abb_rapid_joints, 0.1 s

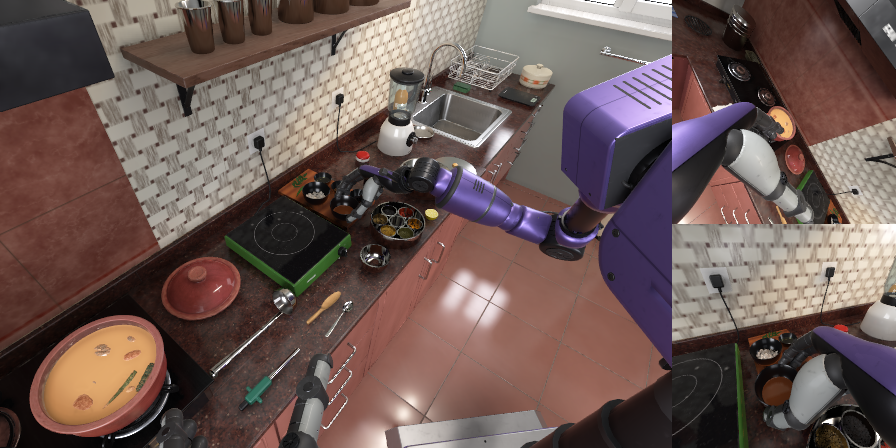R joints -25 16 40 120 11 -60 73, 478 -845 895, 58 6 -81, 12 -99 1, 96, tips 26 18 218, 41 142 219, 11 139 219, -18 75 98, -39 73 89. L joints 49 29 -39 118 -127 65 -69, 738 -25 1317, 0 -96 -27, -91 -11 40, 168, tips 26 18 216, 37 -182 218, 7 -183 219, -22 -184 213, -49 -181 180. Torso joints 618. Camera 663 141 1777, -11 -71 -70, -99 11 4
T_ROB_R: MoveAbsJ [-24.6,16.0,40.2,120.4,11.0,-59.9,73.1], vmax, fine, tool0;
T_ROB_R: g_MoveTo 96.4;
T_ROB_R: Set_thumb [26.2,17.6,217.6];
T_ROB_R: Set_index [41.4,141.7,219.3];
T_ROB_R: Set_middle [11.0,138.8,218.6];
T_ROB_R: Set_ring [-17.9,75.3,97.7];
T_ROB_R: Set_little [-39.0,73.4,88.7];
T_ROB_L: MoveAbsJ [48.6,29.2,-39.5,118.2,-127.3,64.6,-69.2], vmax, fine, tool0;
T_ROB_L: g_MoveTo 168.0;
T_ROB_L: Set_thumb [26.2,18.5,216.2];
T_ROB_L: Set_index [36.9,-182.3,218.3];
T_ROB_L: Set_middle [7.0,-182.9,219.3];
T_ROB_L: Set_ring [-21.9,-184.0,212.8];
T_ROB_L: Set_little [-49.1,-180.8,180.0];
Set_torso [617.9];

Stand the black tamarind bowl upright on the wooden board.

T_ROB_R: MoveAbsJ [-24.5,15.5,40.0,119.9,10.3,-59.2,73.1], vmax, fine, tool0;
T_ROB_R: g_MoveTo 81.5;
T_ROB_R: Set_thumb [27.8,35.6,216.6];
T_ROB_R: Set_index [40.3,129.8,218.3];
T_ROB_R: Set_middle [10.9,133.0,217.4];
T_ROB_R: Set_ring [-17.5,75.2,98.0];
T_ROB_R: Set_little [-37.7,72.5,88.8];
